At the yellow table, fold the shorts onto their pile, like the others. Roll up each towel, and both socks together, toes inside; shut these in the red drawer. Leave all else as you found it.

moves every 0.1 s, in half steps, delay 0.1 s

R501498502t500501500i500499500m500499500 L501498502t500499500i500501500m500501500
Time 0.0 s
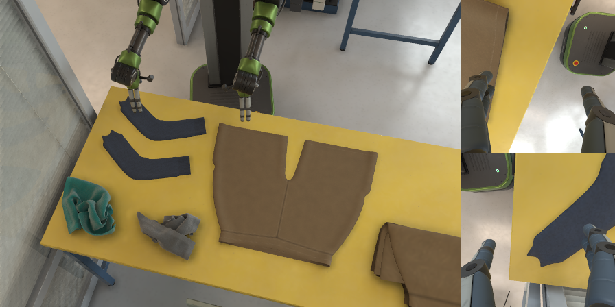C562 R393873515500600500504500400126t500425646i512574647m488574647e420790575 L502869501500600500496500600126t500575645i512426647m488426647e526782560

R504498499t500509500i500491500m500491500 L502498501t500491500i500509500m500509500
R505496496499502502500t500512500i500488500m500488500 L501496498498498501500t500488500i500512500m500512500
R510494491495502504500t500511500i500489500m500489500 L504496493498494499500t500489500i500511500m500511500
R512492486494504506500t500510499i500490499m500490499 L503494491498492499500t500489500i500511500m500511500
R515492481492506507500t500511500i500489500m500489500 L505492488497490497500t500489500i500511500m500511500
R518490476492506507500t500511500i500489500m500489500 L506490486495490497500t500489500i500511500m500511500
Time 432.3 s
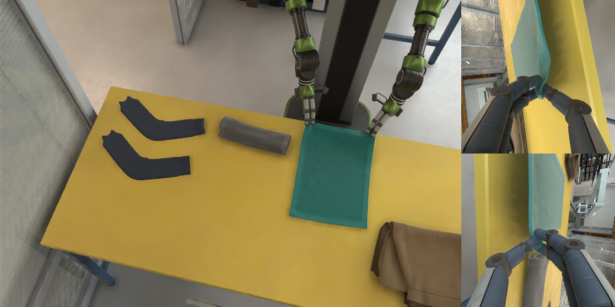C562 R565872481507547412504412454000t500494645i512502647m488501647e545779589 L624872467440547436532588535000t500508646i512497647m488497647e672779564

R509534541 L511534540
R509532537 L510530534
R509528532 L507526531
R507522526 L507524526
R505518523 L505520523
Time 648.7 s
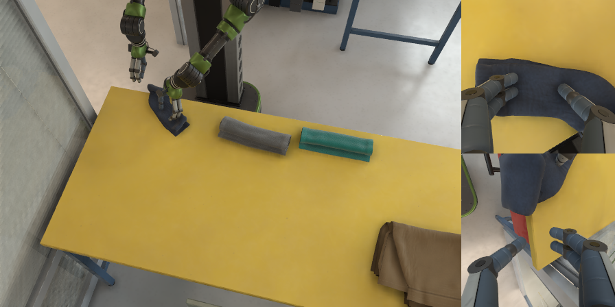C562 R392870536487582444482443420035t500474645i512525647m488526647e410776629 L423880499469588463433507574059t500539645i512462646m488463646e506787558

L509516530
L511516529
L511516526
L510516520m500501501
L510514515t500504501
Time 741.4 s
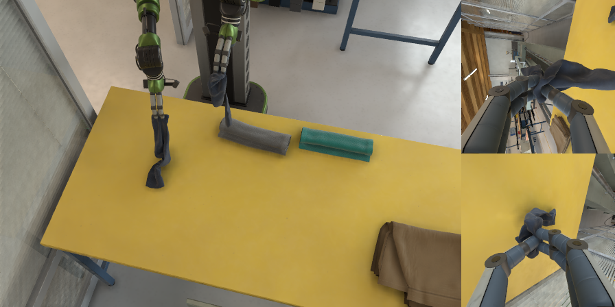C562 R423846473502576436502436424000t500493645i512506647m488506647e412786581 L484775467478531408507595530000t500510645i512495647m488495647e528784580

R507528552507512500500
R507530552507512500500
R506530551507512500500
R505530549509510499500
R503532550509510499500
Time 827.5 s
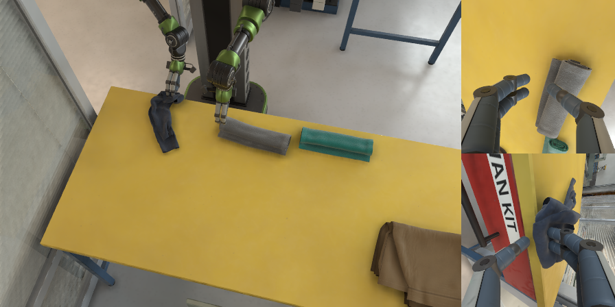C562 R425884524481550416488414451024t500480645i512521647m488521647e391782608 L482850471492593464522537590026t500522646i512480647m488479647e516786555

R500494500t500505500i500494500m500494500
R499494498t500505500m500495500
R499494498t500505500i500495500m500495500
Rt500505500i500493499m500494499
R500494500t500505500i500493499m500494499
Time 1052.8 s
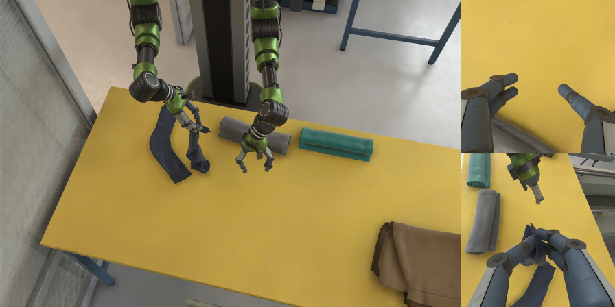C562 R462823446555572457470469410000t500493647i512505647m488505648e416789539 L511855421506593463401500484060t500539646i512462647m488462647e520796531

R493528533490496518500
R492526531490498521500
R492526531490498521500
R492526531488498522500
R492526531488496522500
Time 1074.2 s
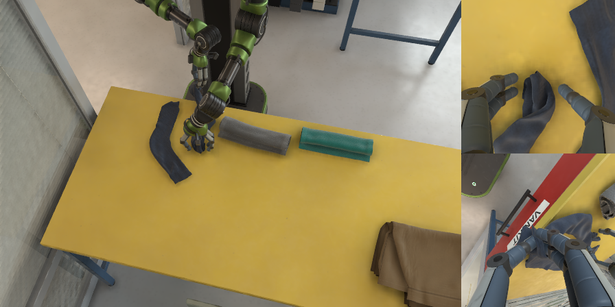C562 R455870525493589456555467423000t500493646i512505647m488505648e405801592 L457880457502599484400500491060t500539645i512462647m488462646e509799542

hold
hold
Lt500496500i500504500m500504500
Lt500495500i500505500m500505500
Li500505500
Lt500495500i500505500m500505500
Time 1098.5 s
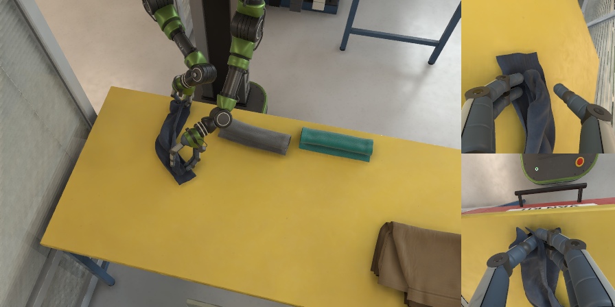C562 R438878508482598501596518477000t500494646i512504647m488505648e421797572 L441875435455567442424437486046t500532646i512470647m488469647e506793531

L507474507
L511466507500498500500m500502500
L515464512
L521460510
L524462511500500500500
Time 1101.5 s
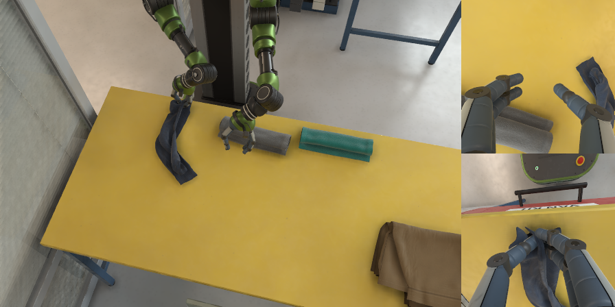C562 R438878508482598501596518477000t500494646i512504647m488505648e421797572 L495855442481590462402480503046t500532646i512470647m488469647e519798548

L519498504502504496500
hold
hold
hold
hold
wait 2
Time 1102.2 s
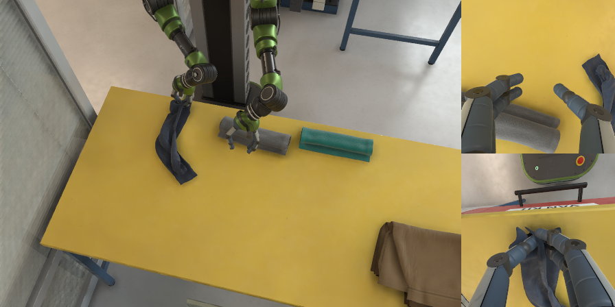C562 R438878508482598501596518477000t500494646i512504647m488505648e421797572 L498855442482591464402482505046t500532646i512470647m488469647e520798547

hold
L497498502
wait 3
R499496503499500498500
R499492503498500497500
R499486503495500496500
R497482502494498494500
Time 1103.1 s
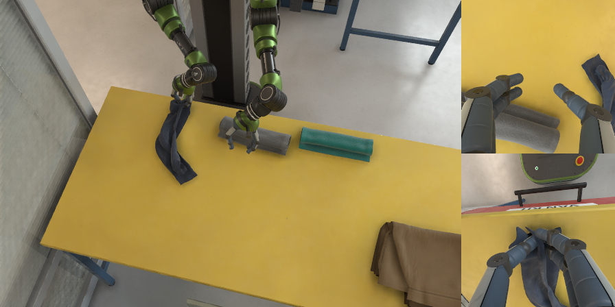C562 R438877508482598500596517477000t500494646i512504647m488505648e420798573 L498855442482591464402482505046t500532646i512470647m488469647e520798547

R497478502490498492500
R498476504490498492500
R499476503490500492500
R499480503491500494500
R499484503491500494500
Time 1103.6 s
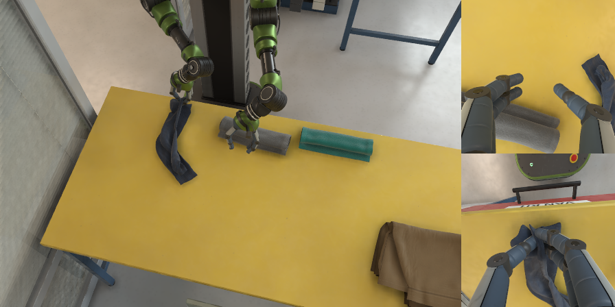C562 R438873508488599494597510477000t500494646i512504647m488505648e416799579 L498855442482591464402482505046t500532646i512470647m488469647e520798547

R499488503
R499490503495500496500
R503494501494500499500
R510498501
R518500498
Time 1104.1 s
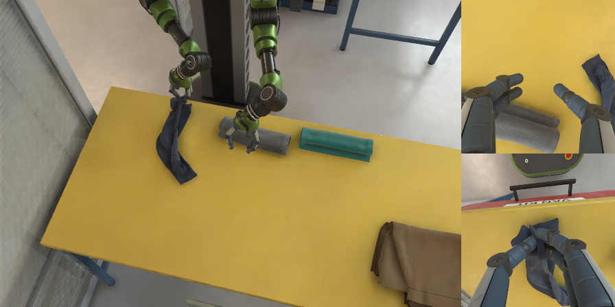C562 R438871508491599490597507476000t500494646i512504647m488505648e415799581 L498855442482591464402482505046t500532646i512470647m488469647e520798547

R522500498
R524502497498500501500
R519502497
R512504500
R506508501501500502500
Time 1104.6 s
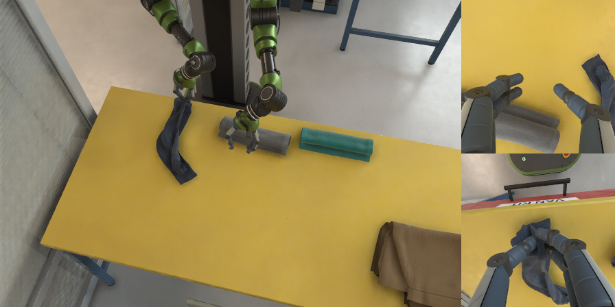C562 R442871507490599489597507476000t500494646i512504647m488505648e417799579 L498855442482591464402482505046t500532646i512470647m488469647e520798547

R503512501504500502500
R503516501507500503500
R503520501508500505500
R501522502508500505500
R501520502508500505500
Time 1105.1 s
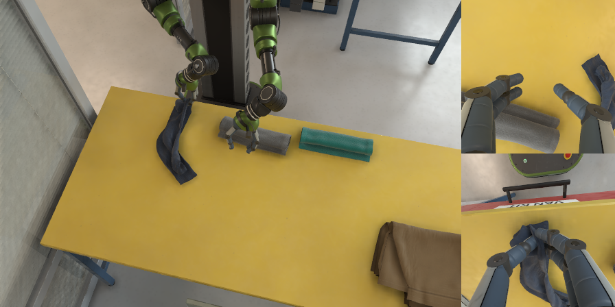C562 R443874507488599492597510476000t500494646i512504647m488505648e419798576 L498855442482591464402482505046t500532646i512470647m488469647e520798547

R500516500507500503500
R498512501507500503500
R498508501
hold
hold
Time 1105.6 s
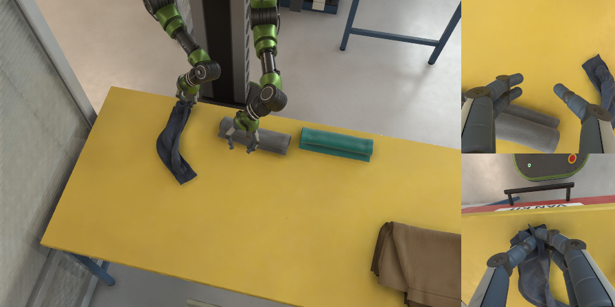C562 R443877507485599497596514477000t500494646i512504647m488505648e421797572 L498855442482591464402482505046t500532646i512470647m488469647e520798547

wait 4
R498500504
hold
hold
hold
Ri500486493m500484492
R500498500t500510494i500494496m500492495
R501498502t500493498i500510499m500509498
R503498501499500498500t500481499i500518499m500520498
Rt500478500i500522500m500522499
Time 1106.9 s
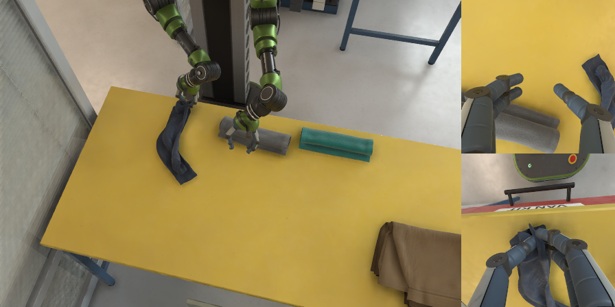C562 R443878507485599497596514477000t500491644i512508646m488508646e421797572 L498855442482591464402482505046t500532646i512470647m488469647e520798547

R503498501t500484501i500516500m500516500
R503498501499500498500t500494500i500508500m500507500
R506498501i500502500
R506500501499500498500
R504500502499500498500
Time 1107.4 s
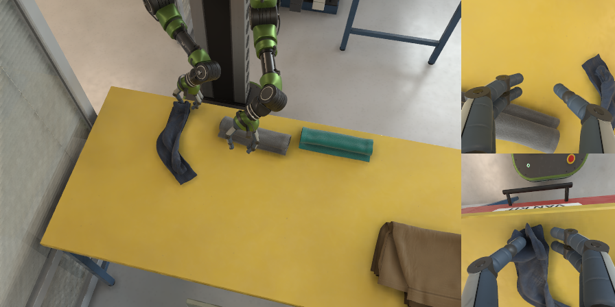C562 R444877507486599496596512477036t500473645i512526646m488526646e421797572 L498855442482591464402482505046t500532646i512470647m488469647e520798547

R503500501
R503498501499500498500
R503498501
R503498501499500498500
hold
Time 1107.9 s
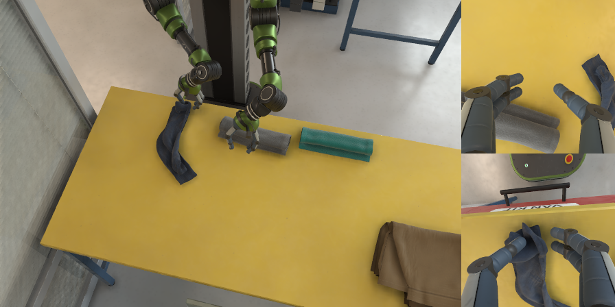C562 R445877507487599496597511477036t500473645i512526646m488526646e421797572 L498855442482591464402482505046t500532646i512470647m488469647e520798547

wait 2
R498492504496502498500
R499484506493502497500
R497476507489502498500
R498470508486504497500
R496470512482506495500
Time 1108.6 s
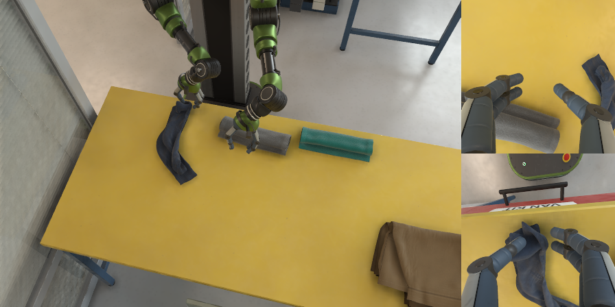C562 R445875507489599492597509475036t500473645i512526646m488527646e419798576 L498855442482591464402482505046t500532646i512470647m488469647e520798547

R496470512481508493500
R492474514481510493500
R491476515480514494500
R487480520477518493500
R483482522477524493500
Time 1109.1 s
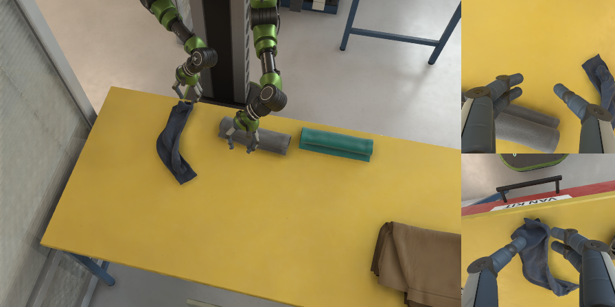C562 R444869509493597479595500468036t500473645i512526646m488527646e413799584 L498855442482591464402482505046t500532646i512470647m488469647e520798547

R482484523477528491500
R480484525477530491500
R478486526480532491500
R478490526480534491500
R480492525483536492500
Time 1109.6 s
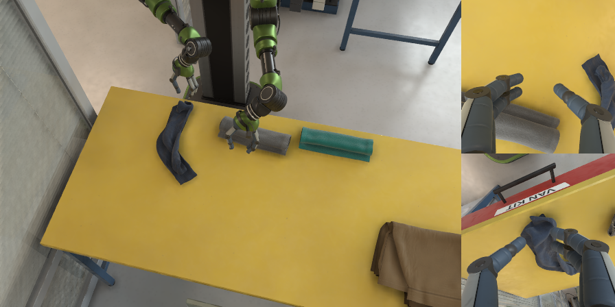C562 R441866513493594466587489452036t500473645i512526646m488527646e408799591 L498855442482591464402482505046t500532646i512470647m488469647e520798547

R482494523485536491500
R485494521488534489500
R487496520490532488500
R490498521491530486500
R491498520491530486500
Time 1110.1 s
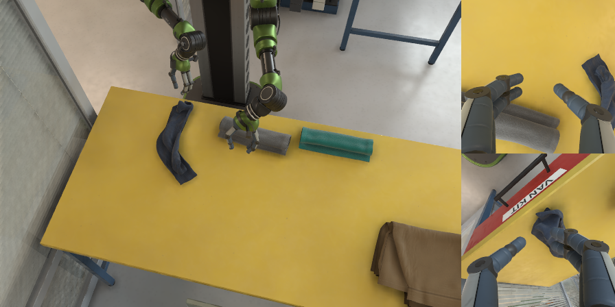C562 R437865518490590458569476432036t500473645i512526646m488527646e403798598 L498855442482591464402482505046t500532646i512470647m488469647e520798547

R493500519493530485500
R493500519493530485500
R493500519493530485500
R493498519493530485500
R493498519495532484500
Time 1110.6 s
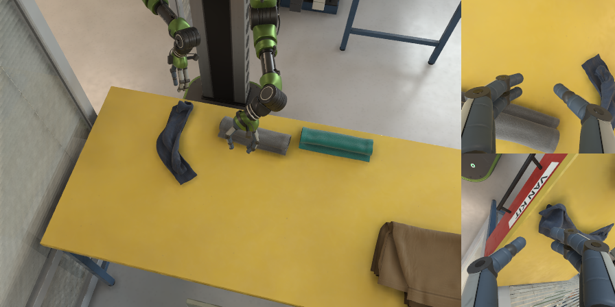C562 R435865521490589456552467421036t500473645i512526646m488527646e401797601 L498855442482591464402482505046t500532646i512470647m488469647e520798547

R495500518494532483500
R495500518494532483500
R496500519495532484500
R497498518496532483500
R497498518498532482500
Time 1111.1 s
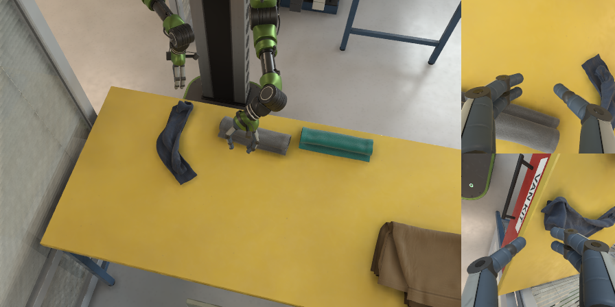C562 R434865524490588454529459414036t500473645i512526646m488527646e399796606 L498855442482591464402482505046t500532646i512470647m488469647e520798547

R498500515497530481500
R500500514498530482500
R500500514498526482500
R500498512499524484500
R500498512500520486500
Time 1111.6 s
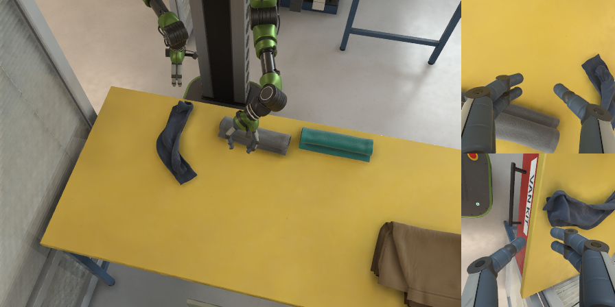C562 R434865527492589456501456410036t500473645i512526646m488527646e398795612 L498855442482591464402482505046t500532646i512470647m488469647e520798547

R501498509500518488500
R500500507501514490500
R500500504500510493500
R500500504500506496500
hold
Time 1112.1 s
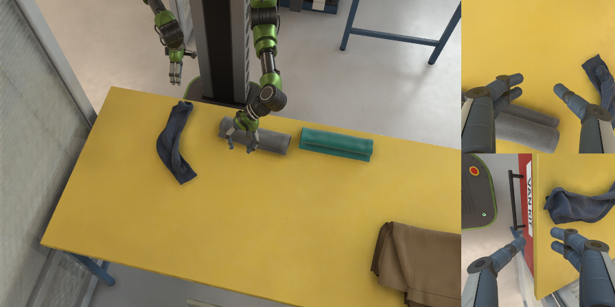C562 R434865529494590457489456411036t500473645i512526646m488527646e398794614 L498855442482591464402482505046t500532646i512470647m488469647e520798547

hold
hold
R499498503501498502500 L498500504
R499498503500494504500 L495500503
R500498500500490507500 L490500504503502501500
R501498502499486510500 L487500506
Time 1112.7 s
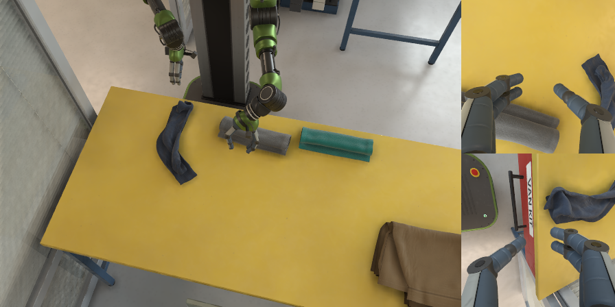C562 R434865529494590457488456411036t500473645i512526646m488527646e398794614 L498855442482591464402482505046t500532646i512470647m488469647e520798547

R500498500499482513500 L483500506
R500498500500480514500 L479502508502502503500
R500498500499476517500 L475502509502502503500
R501498502500472519500 L473502510505504504500
R500498500501468521500 L469502510505504504500
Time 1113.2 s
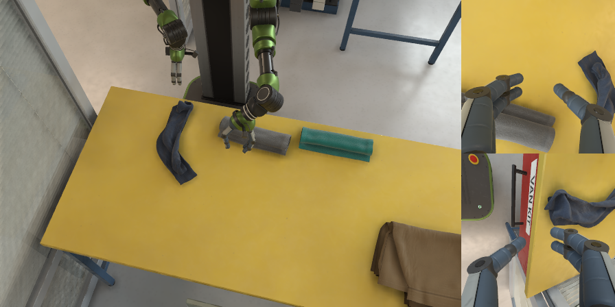C562 R434864529491589455506456411036t500473645i512526646m488527646e396795611 L493856443480592466402481506046t500532646i512470647m488469647e519798547

R500496500502466522500 L465504513505504504500
R499496498502464522500 L464504514505504504500
R501496497501462523500 L462504515505504504500
R501498497502462522500 L461504513505504504500
R499498498502462522500 L461506513505504504500
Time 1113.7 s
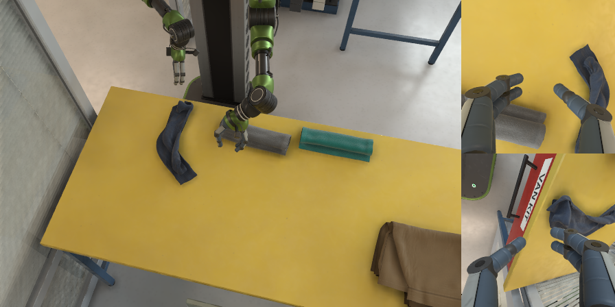C562 R433864528489588453533459415036t500473645i512526646m488527646e396795608 L487856445477592470403478508046t500532646i512470647m488469647e518798547

R499498498502462522500 L461506513505504504500
R499498498504464521500 L462504515503506505500
R499498498503464519500 L462504515503506505500
R500498496503464519500 L462504515506504506500
R500498496502464518500 L462504515506504506500
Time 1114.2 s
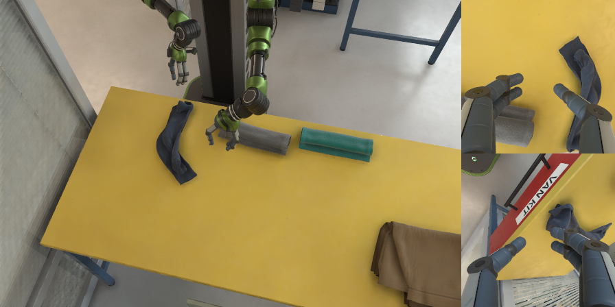C562 R433864527488587452560468427036t500473645i512526646m488527646e395796606 L479858448473593473404475510046t500532646i512470647m488469647e517798546

R500498496505466518500 L462504515505504504500
R500498496506464517500 L462504515505504504500
R500498496506464517500 L462504515505504504500
R500500496508462516500 L462506515505504504500
R500500493509462518500 L462506515503504505500
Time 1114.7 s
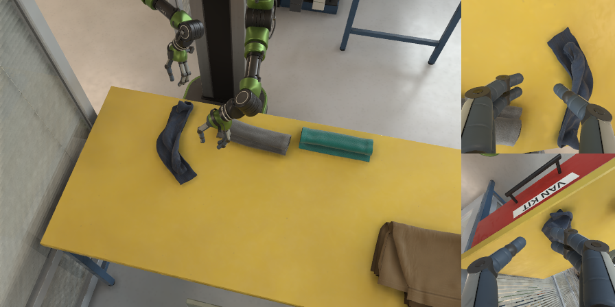C562 R433863526490587452581479445036t500473645i512526646m488527646e394796604 L470859450469593478405472512046t500532646i512470647m488469647e516798545

R500498493511460517500 L462504515503504505500
R501498490512460519500 L460504516505504504500
R499498491513460518500 L460504516504504502500
R501498490513460518500 L459504517504504502500
R499498491515458516500 L459504517504504502500
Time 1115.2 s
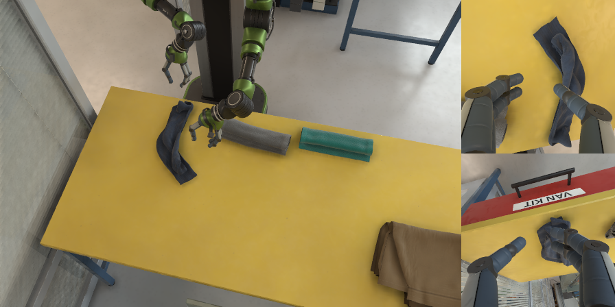C562 R433863524492590456595494469036t500473645i512526646m488527646e395796603 L462860453466592482406469514046t500532646i512470647m488469647e515797544

R501498490515458516500 L457502518505504504500
R501500490515458516500 L457502518505504504500
R501500487517458515500 L457504518502504503500
R501498487516460514500 L457504518502504503500
R501498487516460511500 L457502518502504503500
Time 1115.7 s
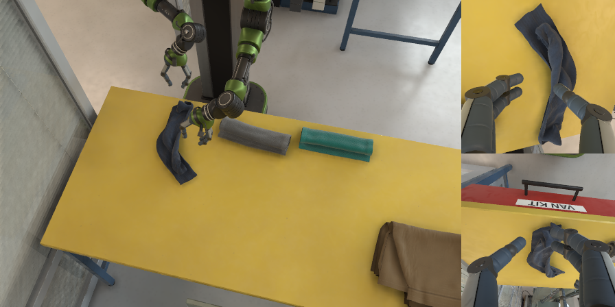C562 R433864522493593465600507499036t500473645i512526646m488527646e396797602 L453861456464592486407466515046t500532646i512470647m488469647e513797543

R502498489516460511500 L457502518504504502500
R502498489515462509500 L457502518504504502500
R502498489514462508500 L457502518504504502500
R501498487514464508500 L458504520505504504500
R502500489515464505500 L460504518505504504500
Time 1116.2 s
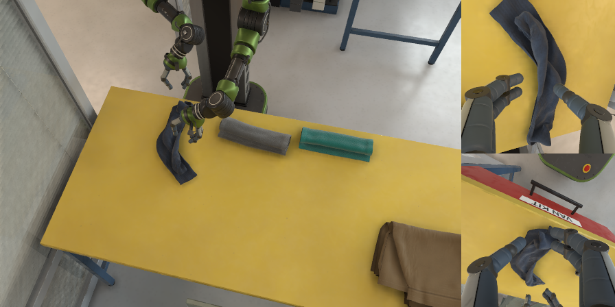C562 R434863519495596474595513528036t500473645i512526646m488527646e397797602 L444862459462592489408464517046t500532646i512470647m488469647e511797541

R502500489514464503500 L460504518502504503500
R502500489515464502500 L461504517502504503500
R501500487514464500500 L461504517504504502500
R503502486514464500500 L463504516505504504500
R505502485516462499500 L464506518505504504500
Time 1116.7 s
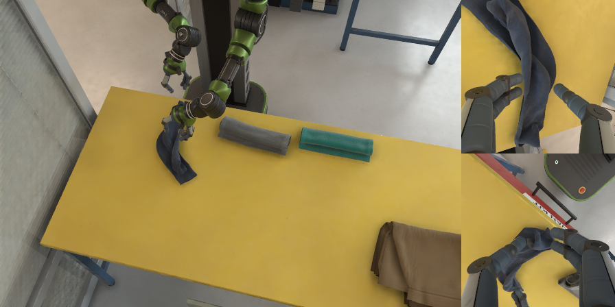C562 R434864516497599484584511554036t500473645i512526646m488527646e399797603 L435863463460591492410462519046t500532646i512470647m488469647e508796539

R505504485516462499500 L466506517
R506504487517460497500 L467506516504504502500
R506504487518460495500 L470508517504504502500
R508504486517460494500 L473508517505504504500
R506504484517460494500 L476510515505502504500
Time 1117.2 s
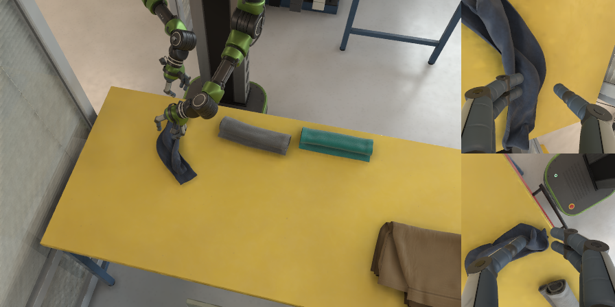C562 R435865514502600497565502576036t500473645i512526646m488527646e402797602 L427865466458591496411459520046t500532646i512470647m488469647e506795537

R505506485519460493500 L480510513505502504500
R505504485517462494500 L481512512505502504500
R506504487517466494500 L486514511505502504500
R505504490516470495500 L489518509505502504500
R505504490515472493500 L491520508
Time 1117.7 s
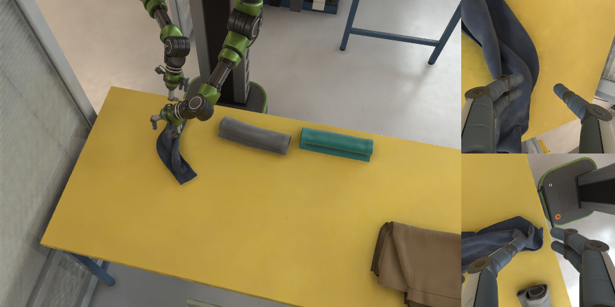C562 R437866511505599511542488590036t500473645i512526646m488527646e406798598 L423868469455589500412456520046t500532646i512470647m488469647e503794535

R505502492513476494500 L493520507504502502500
R505502492511480495500 L494520506
R504502495508484495500 L497516507502502503500
R502502496507488496500 L496512505
R502500499503492498500
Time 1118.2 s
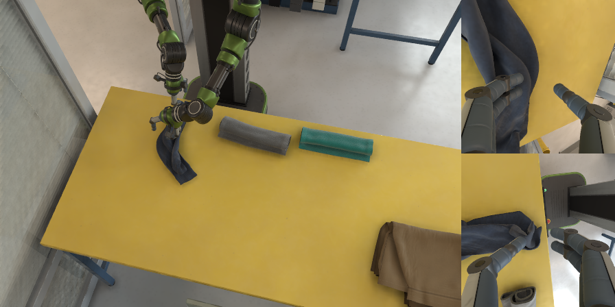C562 R438867509506597522525478594036t500473645i512526646m488527646e408799594 L421872470454589503413454520046t500532646i512470647m488469647e501793532

L499502503
hold
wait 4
R503500501 L503498501
hold
hold
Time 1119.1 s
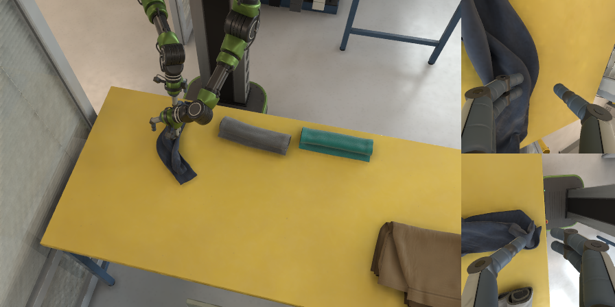C562 R438867508506597523522476595036t500473645i512526646m488527646e409799593 L421873470453588504414453520046t500532646i512470647m488469647e501792531

hold
R499498503500502500500t500503500i500496500m500496500 L501500502
Rt500504500
R499498503498506501500t500504500i500496500m500496500
R498500501498506501500t500501500i500499500m500499500 L499500503
R498500501498508501500t500504499i500497499m500497499
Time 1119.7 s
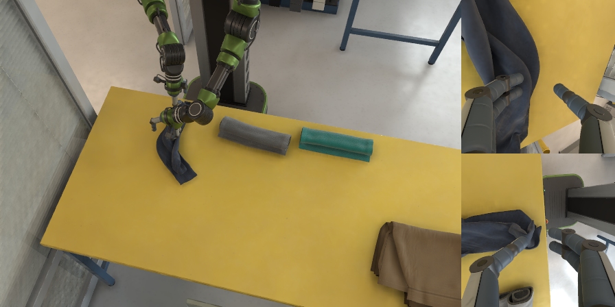C562 R438867508506597523523476594029t500476645i512523646m488523646e409799593 L421873470453588504414453520046t500532646i512470647m488469647e501792531

R498500501497510502500t500502500i500498500m500497500
R497500502497512502500t500504499i500497499m500497499 L501500502502500499500
R497500502497514502500t500509497i500493498m500493498 L501502502
R497500502496514500500t500501500i500499500m500499500
R498500501496514500500t500505499i500496500m500496500 L501502502
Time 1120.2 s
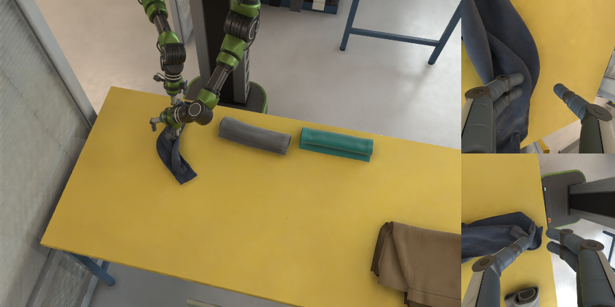C562 R437867508507598521531478593020t500482644i512519645m488519645e409799593 L421873470453588504414453520046t500532646i512470647m488469647e501792531

R498500501497514502500t500495502i500503502m500503502 L499502503
R499500503497514502500
R498502504497514502500 L499502503
R498502504497512502500t500498501
R498502504497512502500
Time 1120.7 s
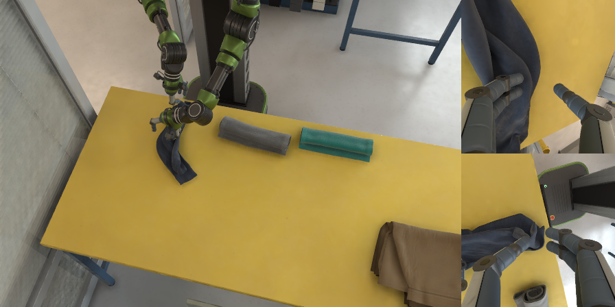C562 R437867508508598517541481589023t500479645i512520647m488520647e408799594 L421874470453588504414454520046t500532646i512470647m488469647e500792530

R497502502497514502500 L501500502
R497502502497514502500 L501502502
R498502501497514502500
R499504503497514502500
R499504503497514502500 L501500502
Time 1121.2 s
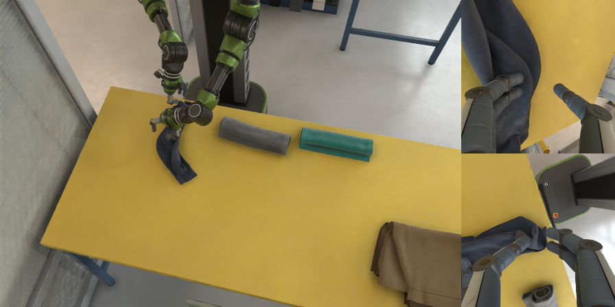C562 R436868508508599514549484586024t500479646i512520647m488520647e408799595 L421875470453588504414454520046t500532646i512470647m488469647e500792530

R499504503497514502500 L501502502
R499502503497512502500
R499504503497512502500 L501502502
R499504503497514502500
R499504503498514504500
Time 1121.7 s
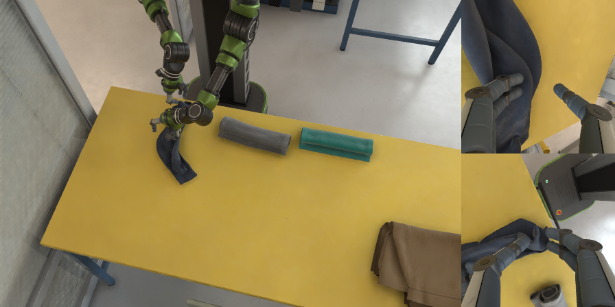C562 R436869508508599511557486581024t500479646i512520647m488520647e408799595 L421875470453588504414453520046t500532646i512470647m488469647e500791529

R499504503498514504500 L499500503
R501506502497512502500 L499502503
R501508502497514502500
R501512502497514502500 L501502502
R499516503498514504500
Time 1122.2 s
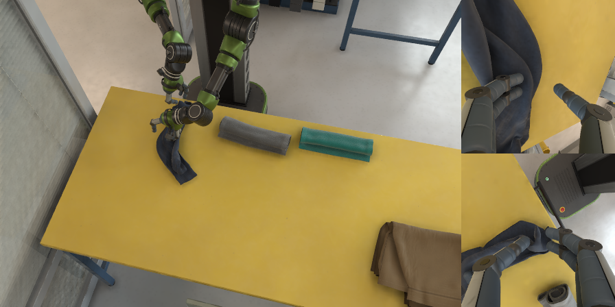C562 R435870508507599508565489575024t500479646i512520647m488520647e407799595 L421876470453588504414453520046t500532646i512470647m488469647e500791529

R499520503498512504500 L501502502
R500522504498512504500
R500522504497510502500
R502520503497508502500 L501500502
R501516502498506501500
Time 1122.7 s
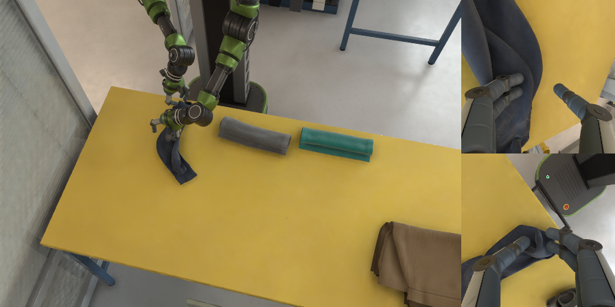C562 R435874509506600506572492569024t500479646i512520647m488520647e408799593 L421876470453588504414453520046t500532646i512470647m488469647e500791529

R501512502498506501500 L501500502
hold
hold
hold
hold
